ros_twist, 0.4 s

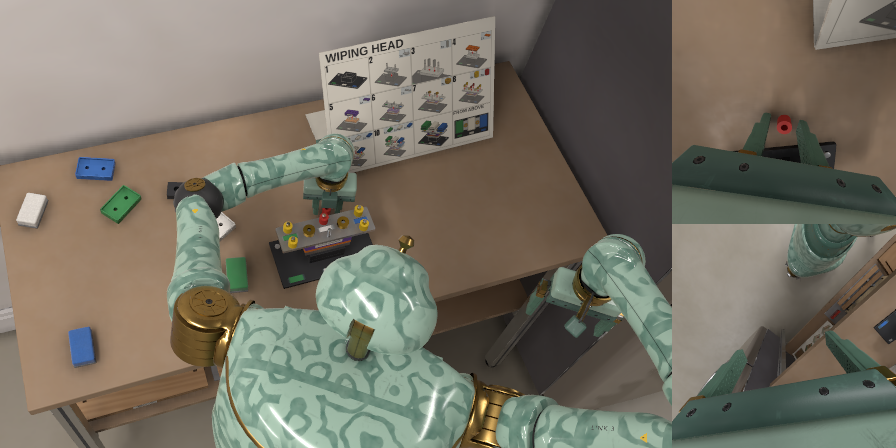R 300 -323 307, 0 0 -100, 0 100 0, 110. L 537 161 15, 0 -1 -100, 29 -96 1, 37. Base. Camera -357 3 1506, 50 7 -86, 30 -95 9

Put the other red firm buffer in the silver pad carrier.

right_twist: {linear: {x: 0.000, y: 0.000, z: 0.000}, angular: {x: 0.00, y: 0.00, z: 0.00}}
right_gripper: {position: 0.110}
left_twist: {linear: {x: 0.001, y: 0.000, z: -0.001}, angular: {x: 0.00, y: 0.00, z: 0.00}}
left_gripper: {position: 0.015}
cmd_vel: {linear: {x: 0.000, y: 0.000}, angular: {z: 0.000}}
